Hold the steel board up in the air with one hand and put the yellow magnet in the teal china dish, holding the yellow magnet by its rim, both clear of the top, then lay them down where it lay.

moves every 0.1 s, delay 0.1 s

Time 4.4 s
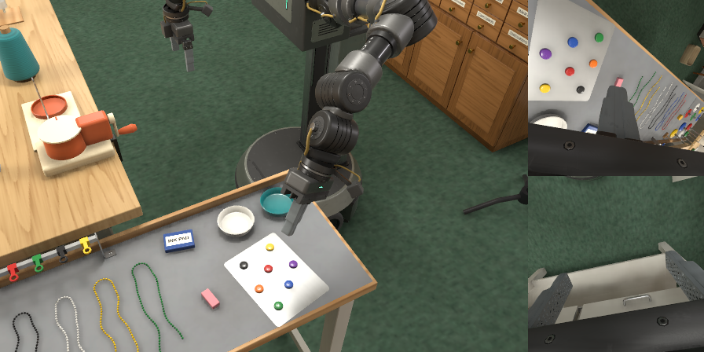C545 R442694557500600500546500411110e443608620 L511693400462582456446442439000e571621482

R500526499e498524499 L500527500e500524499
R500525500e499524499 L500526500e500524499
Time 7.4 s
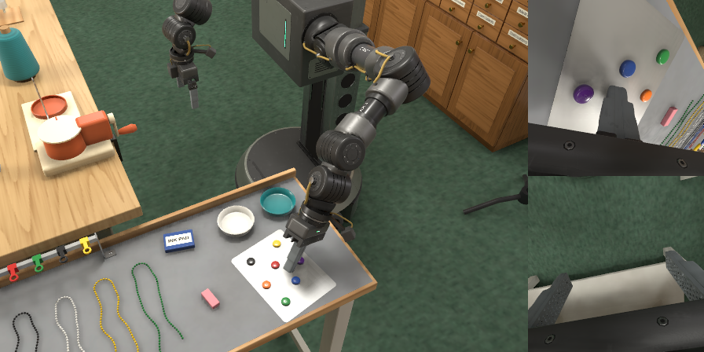C545 R442726557500600500546500411110e443639620 L516732407462581456446442439000e583655484

L534506518e529493515
L535506517e526491516
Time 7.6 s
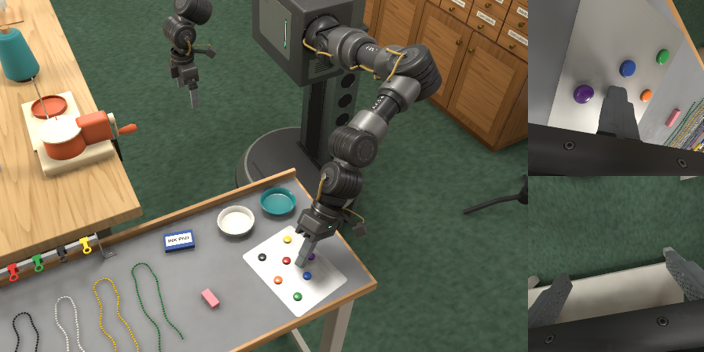C545 R442725558500600500546500411110e443639620 L523732410461581456447441439000e589654487

L535506517e523490516
L535506517e522489517
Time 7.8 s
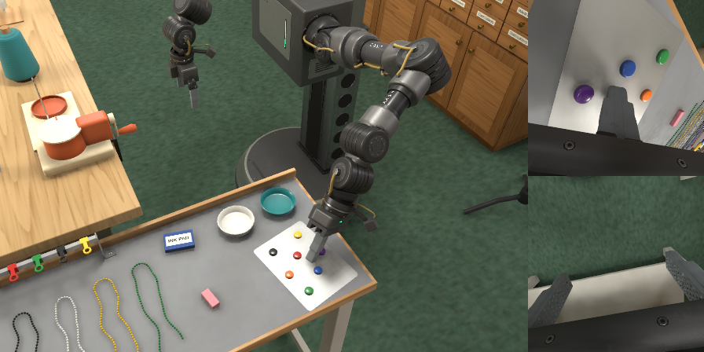C545 R441726558500600500546500411110e443639620 L529732413461581456447441439000e594652491

L533506517e519489517
L531506516
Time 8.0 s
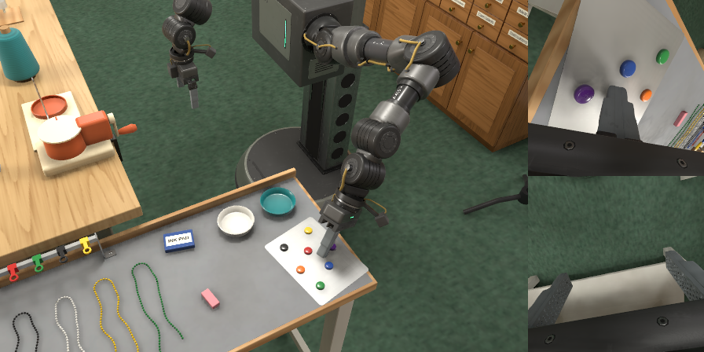C545 R441725558500600500546500411110e443639620 L536732417461581456447441439000e598649494

L525506512
L518506508
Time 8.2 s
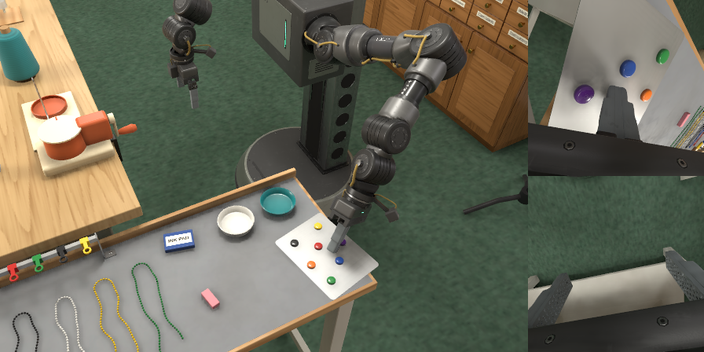C545 R441726558500600500546500411110e443639620 L541732420461581456447441439000e601648497

L510506504
R500500499 L505506502
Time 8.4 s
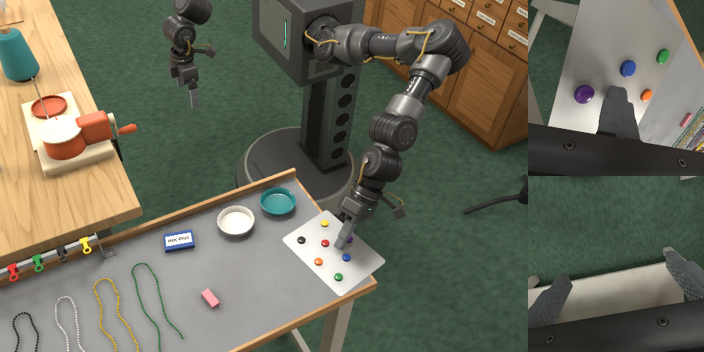C545 R441725558500600500546500411110e443639620 L544732421461581456447442439000e602647498

hold
hold
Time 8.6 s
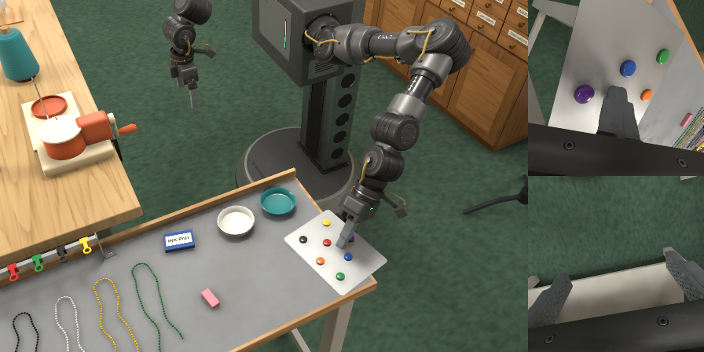C545 R441725558500600500546500411110e443639620 L544732421461581456447442439000e602647498

R502495498498500499460 L503501501500500500500
R504488497494500497460 L503497501499500501500
R507477496490500495460 L505490501496499504500
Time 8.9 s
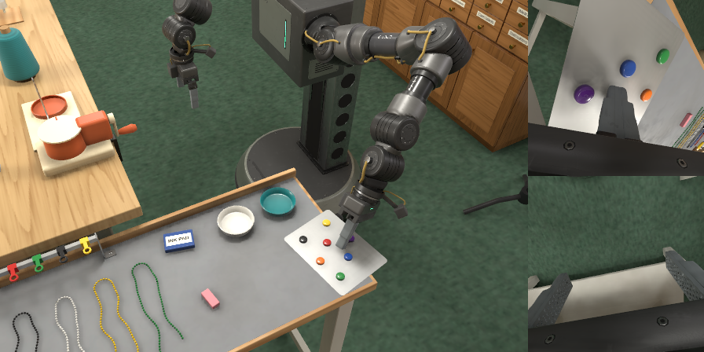C545 R442724557501600498546498411109e441638622 L544732421461581456447441439000e603647499

R508468495486500493460 L508485502493499506528
R510461494483500491460 L514485506490500508500
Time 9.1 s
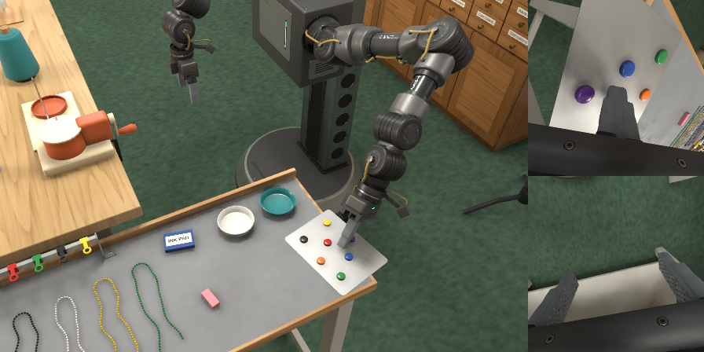C545 R443719556505599490545489412080e437636628 L546730421459578453449437441000e607646502

R511459493482500491460 L519490508488501510500
R511460493483500491472 L522494509487500512500
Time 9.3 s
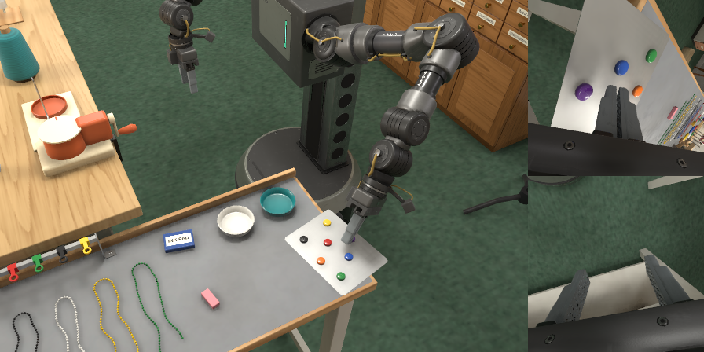C545 R445711555511597478544475414051e432634635 L549727423454572447453430446016e613647507

R511459492482499490500 L525497510486500513500
R511459493482499490500 L525497511486500512500
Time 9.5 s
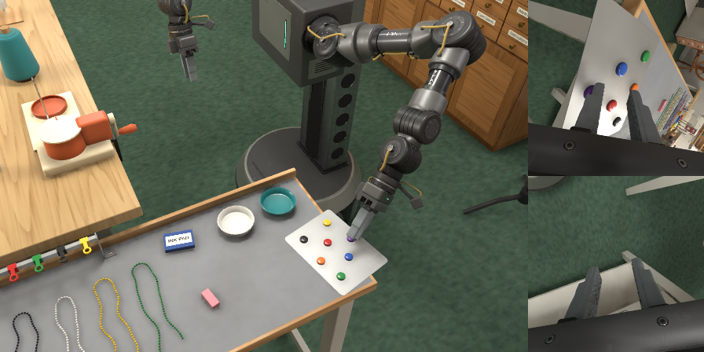C545 R448702553517593466542462418030e427634642 L553726424448562441460422453028e620651513

R510459493482500491500 L524497511486500512500
R509460493483500491500 L522500510486500512500
